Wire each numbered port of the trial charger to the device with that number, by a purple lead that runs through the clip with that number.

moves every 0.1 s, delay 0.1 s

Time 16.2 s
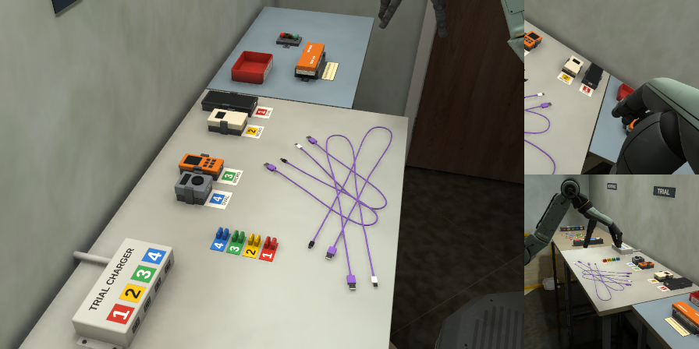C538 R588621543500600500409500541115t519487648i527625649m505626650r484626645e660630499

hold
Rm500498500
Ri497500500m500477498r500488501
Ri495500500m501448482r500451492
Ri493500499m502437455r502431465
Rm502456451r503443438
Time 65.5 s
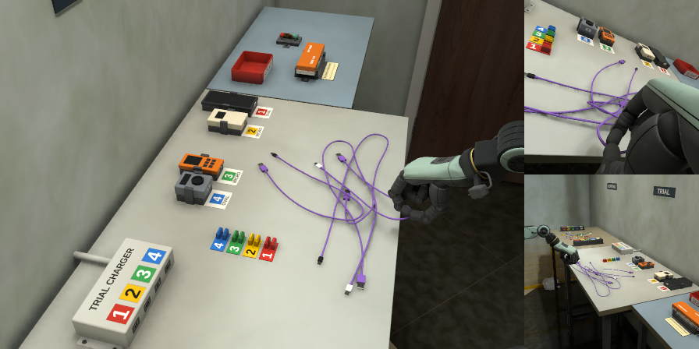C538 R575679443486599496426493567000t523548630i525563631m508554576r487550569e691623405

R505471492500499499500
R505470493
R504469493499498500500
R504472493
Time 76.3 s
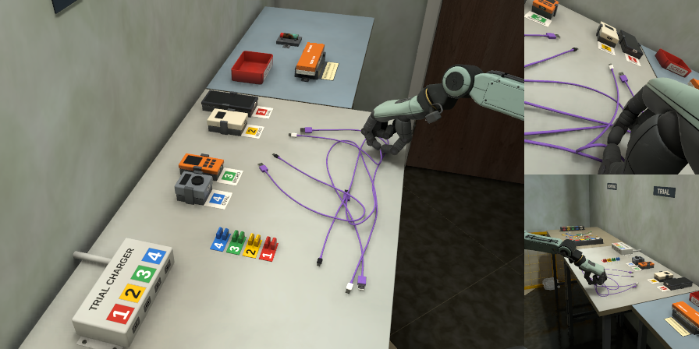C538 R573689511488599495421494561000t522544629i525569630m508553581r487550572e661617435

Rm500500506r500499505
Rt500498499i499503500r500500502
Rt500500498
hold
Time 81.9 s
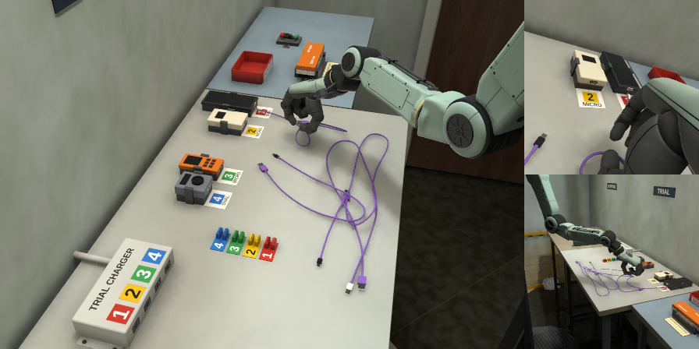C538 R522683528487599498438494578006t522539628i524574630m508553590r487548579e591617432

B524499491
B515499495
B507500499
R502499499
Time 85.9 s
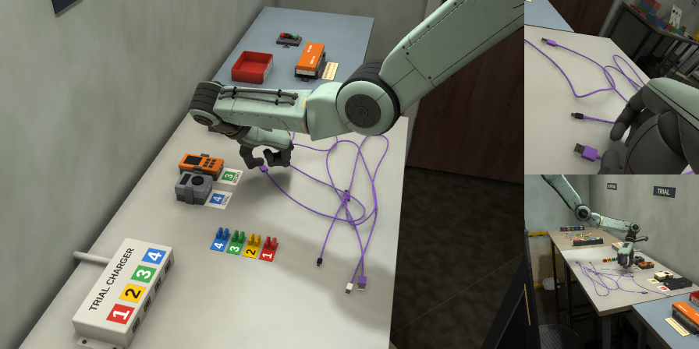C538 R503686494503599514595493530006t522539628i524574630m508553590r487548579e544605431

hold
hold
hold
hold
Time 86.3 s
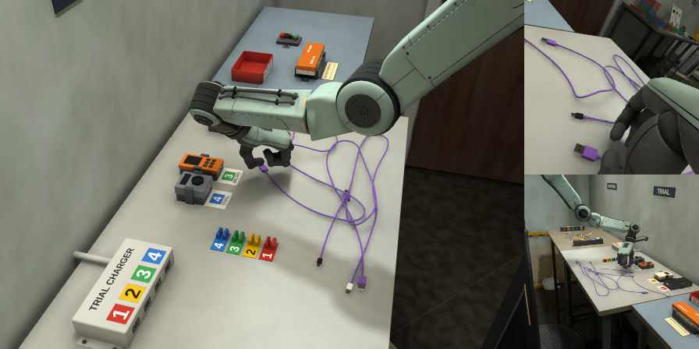C538 R503686494503599513595493530006t522539628i524574630m508553590r487548579e544605431

hold
hold
hold
hold
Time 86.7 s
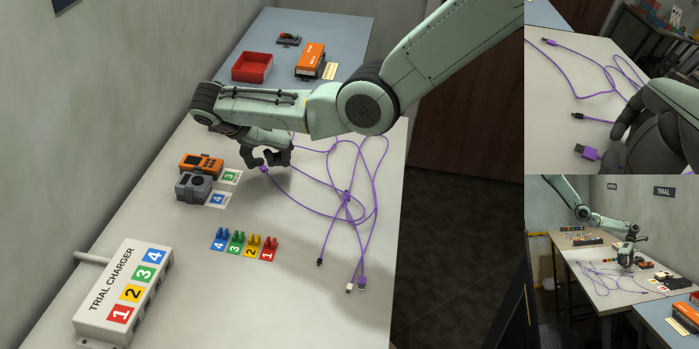C538 R503686494503599513595493530006t522539628i524574630m508553590r487548579e544605431

R500507499
R501514498
R501515499499500500500
R500512499
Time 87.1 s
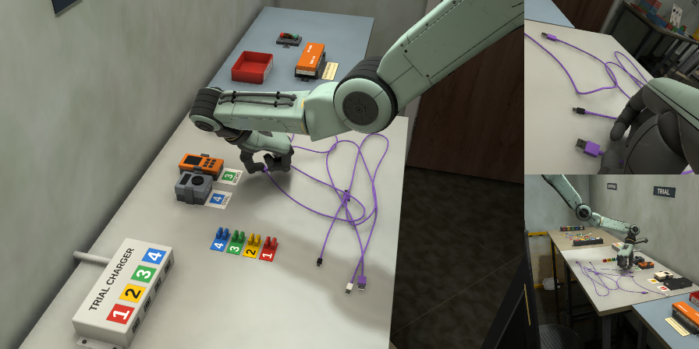C538 R504690493503599513595493530006t522539628i524574630m508553590r487548579e543604432

R500508500
R500506500
hold
hold
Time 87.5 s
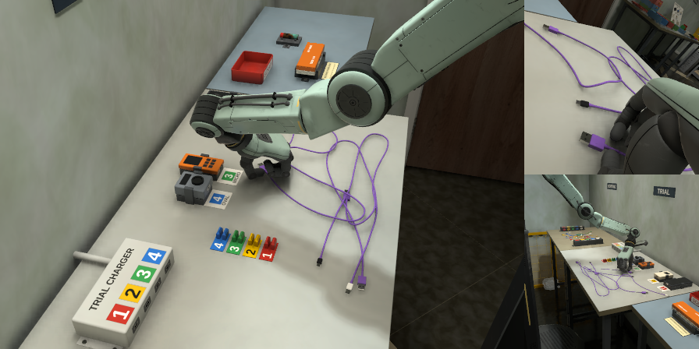C538 R504694493503599512595493530006t522539628i524574630m508553590r487548579e540602433

hold
hold
hold
hold
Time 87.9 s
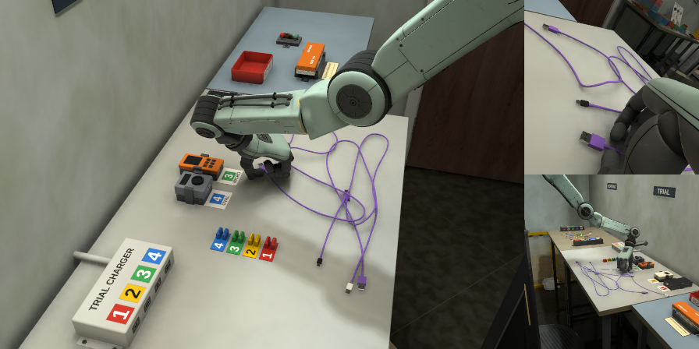C538 R504694493503599512595493530006t522539628i524574630m508553590r487548579e541602433

Rt500503500i500497500
Rt500505500i500495500
hold
Rt500503500i501495500
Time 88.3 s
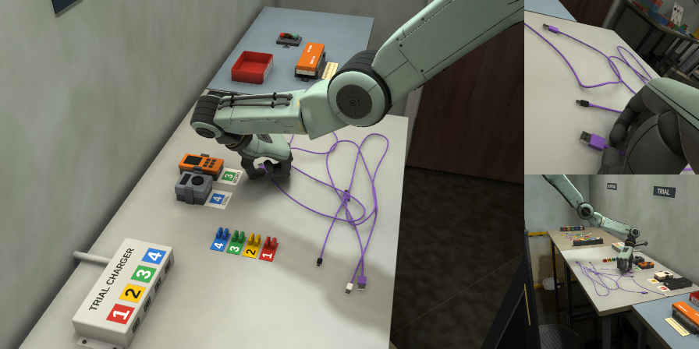C538 R504694493503599512595493530000t522542628i524570631m508553590r487548579e541602433

Rt500502500i501495500
Rt500503500i501495500
Rt500503500i500496500
Rt500504500i500497500
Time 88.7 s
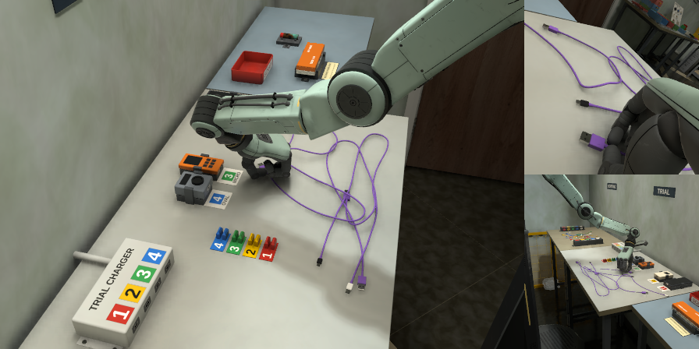C538 R504694493503599512595493530000t522545629i525565631m508553590r487548579e541602433

R500501500t500504500
Rt500501499i500498499m500500499
Rt501504497i501494497m500500497r500500498
Rt501508495i502491495m500499496r500500496
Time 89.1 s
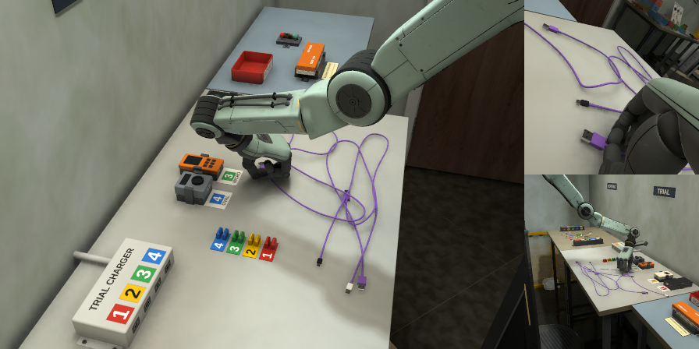C538 R504694493503599513595493530000t522547629i525564631m508553589r487548579e540602433

Rm500500496
Rm500500496r500500496
R500494500m500500496r500500497
R500483500m500500496r500500497
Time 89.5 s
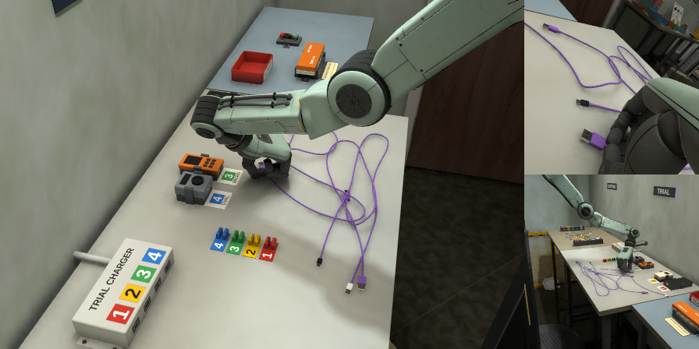C538 R504694493503599512595493530000t523546629i526563631m508553584r487548574e540602433

R500474500m500500496r500501497
R500469500
R500468498500497500500m500500496r500501497
R499469495500490500500
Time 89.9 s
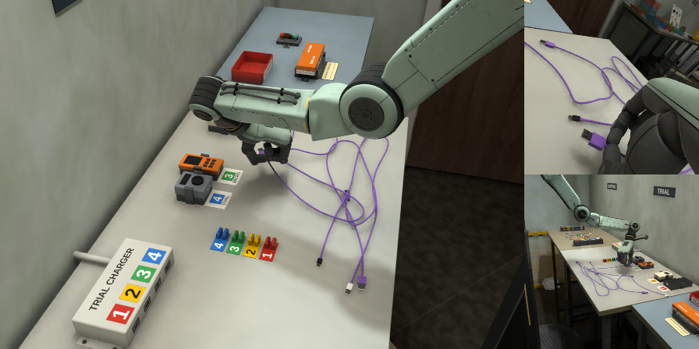C538 R504682493503599513595494531000t523546629i526563631m508553579r487549571e545606430

R498475491500483500500m500501497r500501498
R498489487500476500500
R497500485501471500500m500501499r500502499
R497504485501469500500
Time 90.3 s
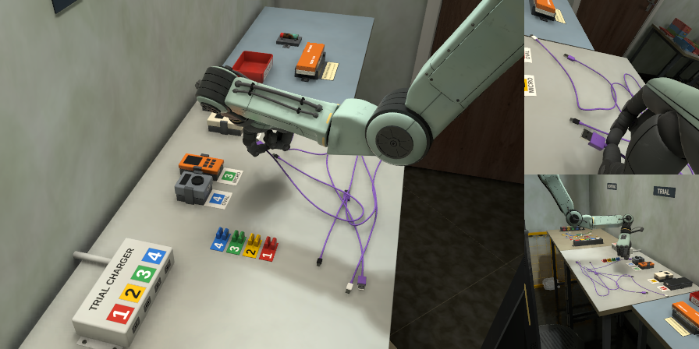C538 R503674489499599512582494557000t523546629i526563631m508553576r487551568e555613422

R496505485501468500500
R496506485501469500500
R496507485500469500500
R496506485500469501500
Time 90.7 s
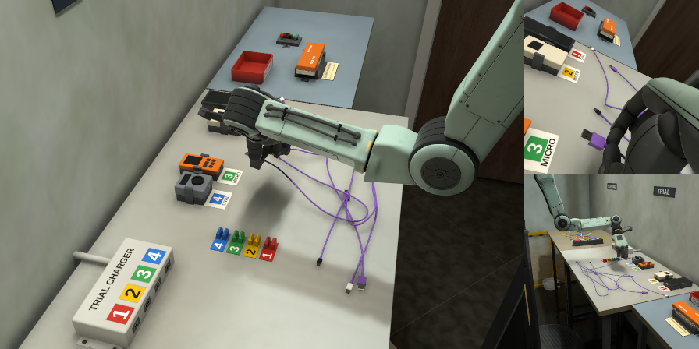C538 R501676482493599511546493588000t523546629i526563631m508554576r487552568e571620412

R496506485500469501500
R496506485500469501500
R495506485500469501500
R495506486500469501500
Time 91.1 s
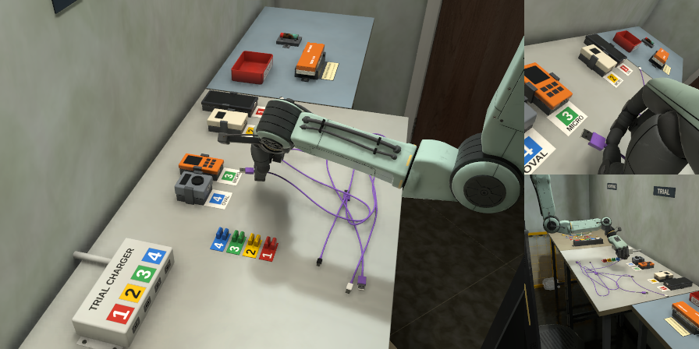C538 R498679475489599507501493600000t523546629i526563631m508554576r487552568e585623406

R495506486500469501500
R495505486500471502500
R495505487500472502500
R496505488500474501500
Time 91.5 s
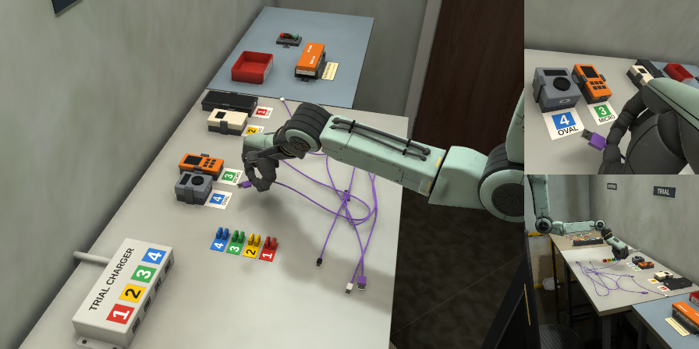C538 R496681469487599501456493590000t523546629i526563631m508554576r487552568e595623401

R495505488500476501500
R495505488499476501500
R495505488499475500500
R495505486499476500500
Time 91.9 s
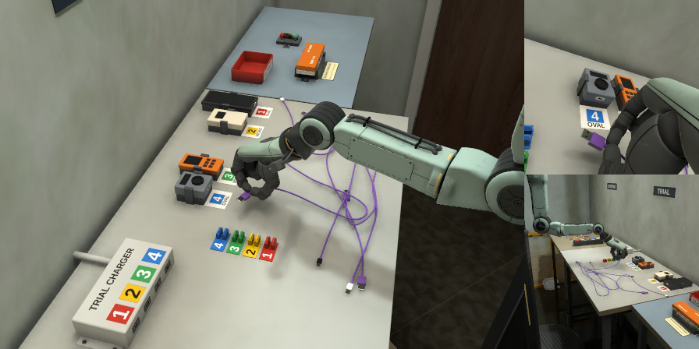C538 R494683463487599496426493567000t523546629i526563631m508554576r487552568e598623399

R493505477499478500500
R491506469499481501500
R491505466499488501500
R492504468
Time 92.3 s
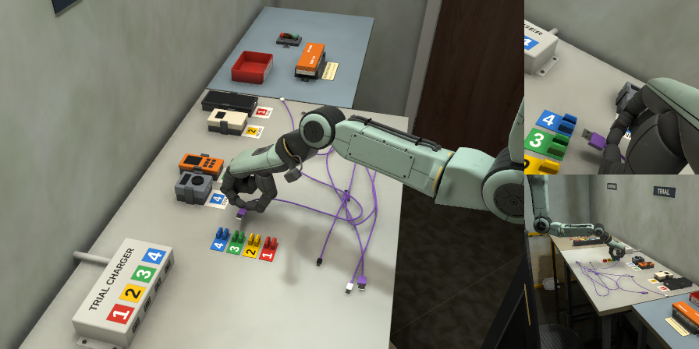C538 R491685452488599492409492541000t523546629i526563631m508554576r487552568e597623400

R492504469
R492504471
R493503474
R495502479
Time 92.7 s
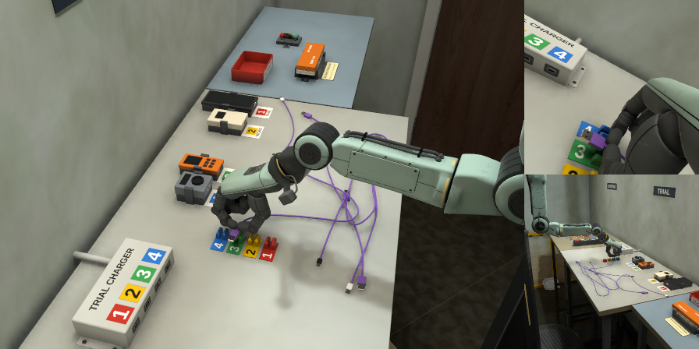C538 R487687439488599492409493540000t523546629i526563631m508554576r487552568e600623399

R497501488
hold
hold
hold
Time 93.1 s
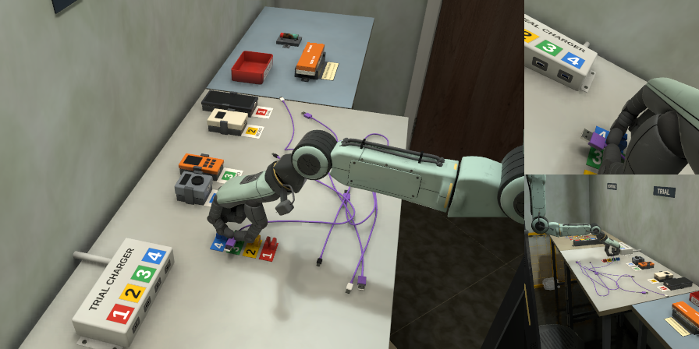C538 R486687435488599492409492540000t523546629i526563631m508554576r487552568e601623399

R499505499497499501500
R498510499495499502500
R498511499
R499510496
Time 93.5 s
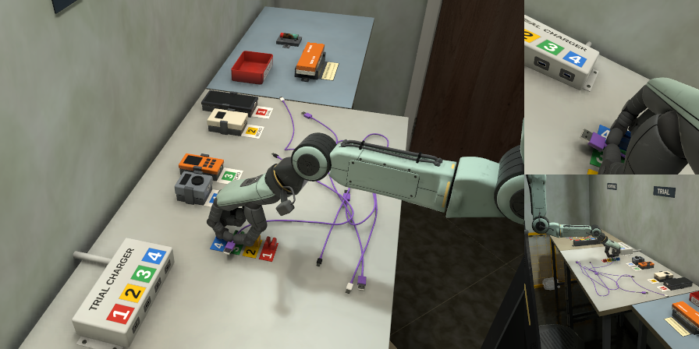C538 R485690434487598487408493540000t523546629i526563631m508554576r487552568e600623399

R499507491
R498504486499501500500
R497502482497501501500
R496500479496501502500
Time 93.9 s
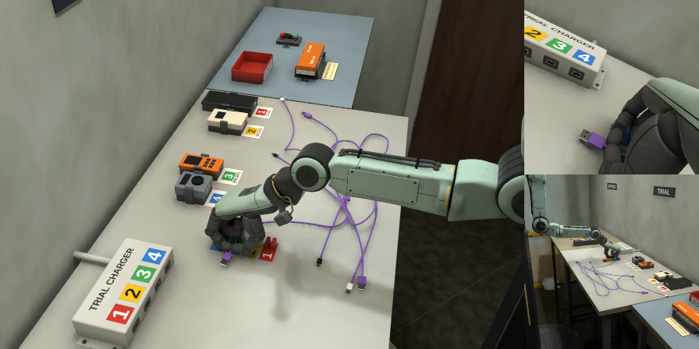C538 R484693429486598486409493540000t522546629i526563631m508554576r487552568e600623399

R495499477496506502500
R495498477496511502500
R497498480497513501500
R497497485498514501500
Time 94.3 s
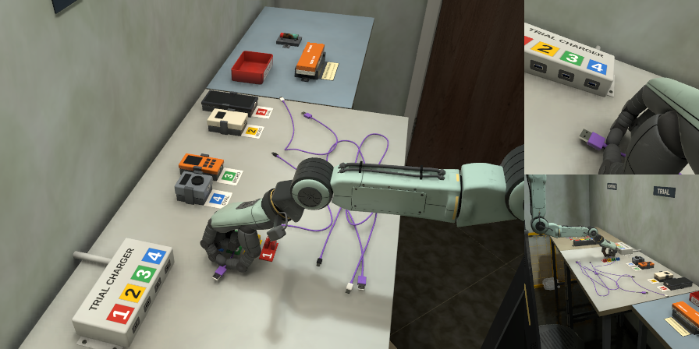C538 R482692420482597482414493551000t522546629i526563631m508554576r487552568e603623400

R497497488499514501500
R498498489499515501500
R497497488499516501500
R497497487498517501500
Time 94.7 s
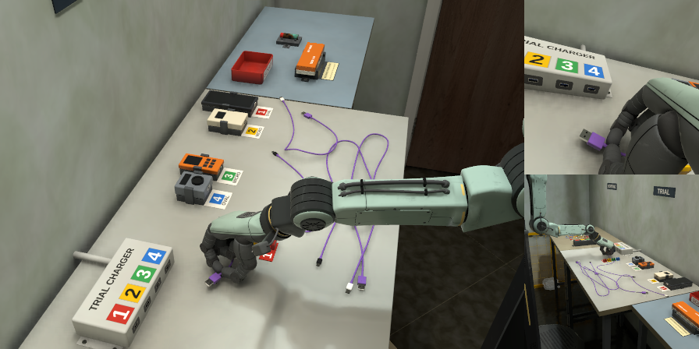C538 R481691414477596486428493569000t522546629i526563631m508554576r487552568e604623401

R497497486498518501500
R496497486499520500500
R494498485499524499500
R491498485499528499500
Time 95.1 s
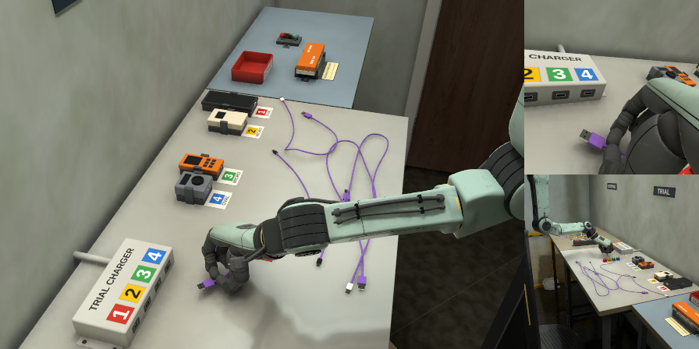C538 R479690409472596492451494587000t522546629i526563631m508554576r487552568e599623402

R490499488498529498500
R489500490498530496500
R489500491497530495500
R488499491497530496500
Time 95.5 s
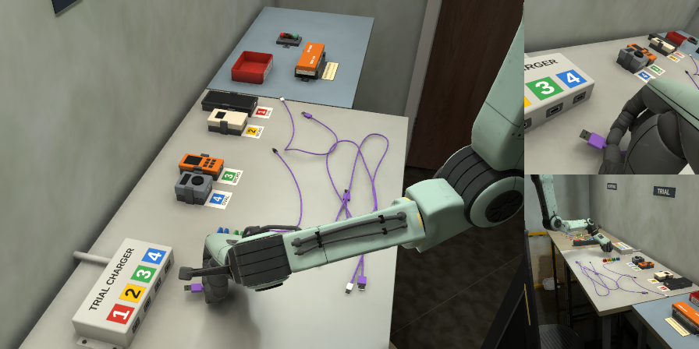C538 R475689404473596502494496600000t522546629i526563631m508554576r487552568e581622398

R488500493497527496500
R488500495497522495500
R487500498497514494500
R487500500497507494500
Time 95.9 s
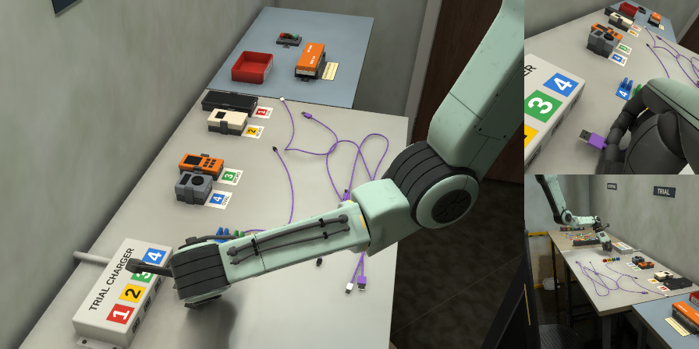C538 R470689401480598507530499595000t522546629i526563631m508554576r487552568e559616391

R488499503497503494500
R490499503497501494500
hold
hold
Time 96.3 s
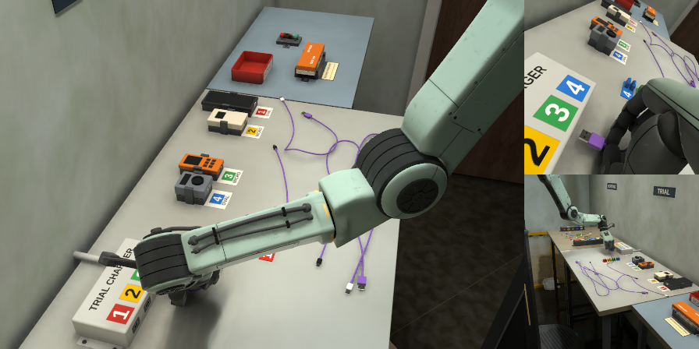C538 R465689402489599504535500594000t522546629i526563631m508554576r487552568e547611389

hold
hold
hold
hold
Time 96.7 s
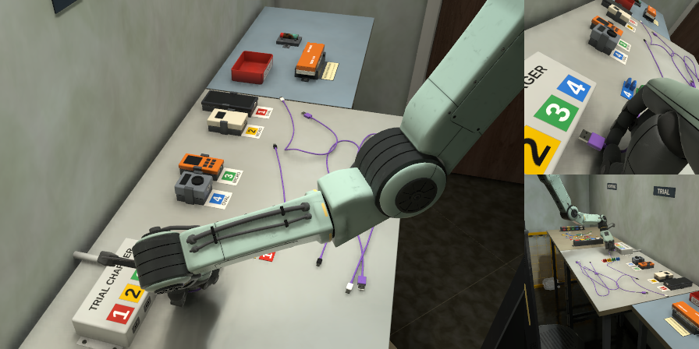C538 R466689402489599504534500594000t522546629i526563631m508554576r487552568e546610390

hold
R497499501498498500500
R496499502496497500500
R496499502
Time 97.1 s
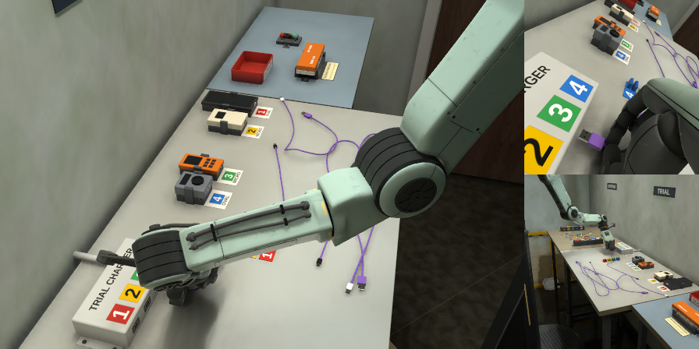C538 R465689402489599501533502595000t522546629i526563631m508554576r487552568e546610390

R497500501
R497500500
R497501500
R497500500
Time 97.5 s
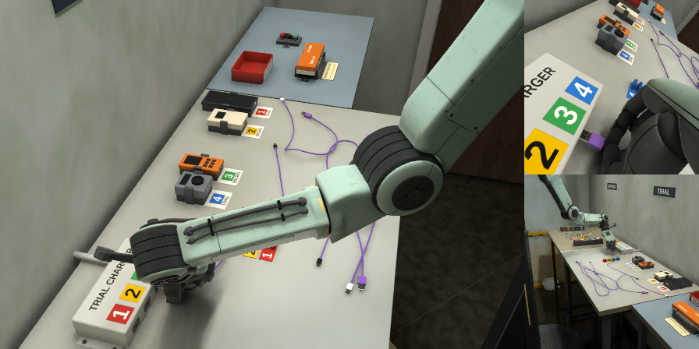C538 R463689403489599500532504595000t522546629i526563631m508554576r487552568e546610390

R497499501
R495499501
R494499500
R493499500
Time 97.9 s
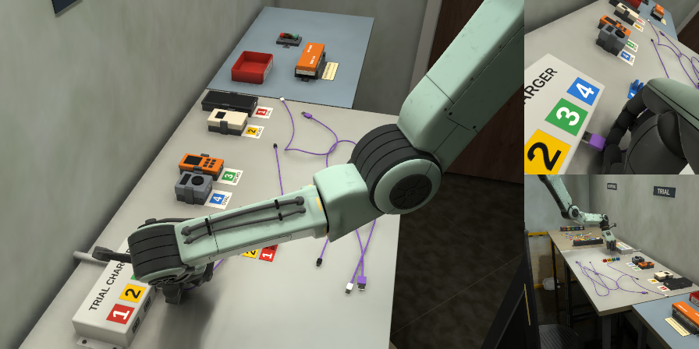C538 R463689403489599500532504595000t521547629i526563631m508554576r487552568e544609390

R493499501
R493499501499500501500
hold
hold
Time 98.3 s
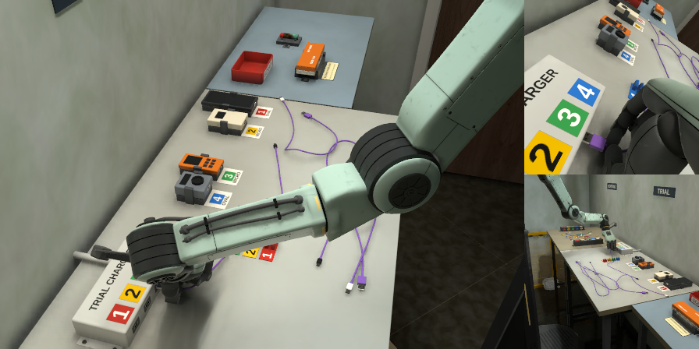C538 R463689403489599499532504595000t520547629i526563631m508554576r487552568e544609390

R497501500
R501501499
R505501499
R508500498t503507497i501493496
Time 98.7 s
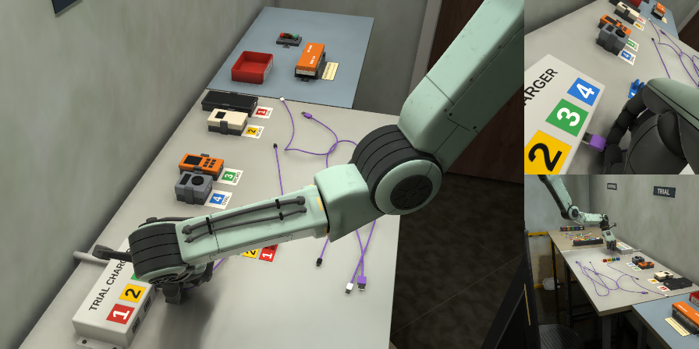C538 R463689403488599499532505595000t520547629i526563631m508554576r487552568e545610391

R507499498
hold
hold
hold
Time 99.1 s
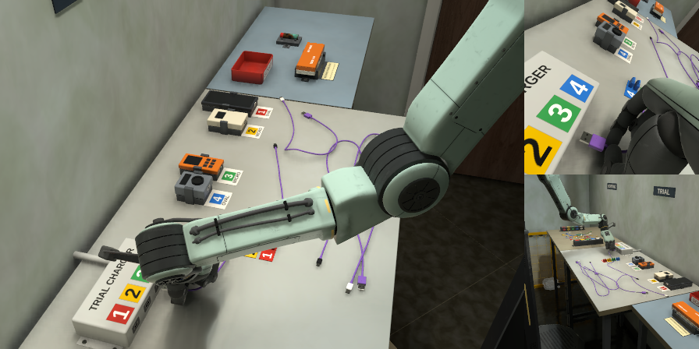C538 R465689402488599499532505595000t521547629i526563631m508554576r487552568e548611391

hold
hold
R500500501500501502500
R499500501500501504500
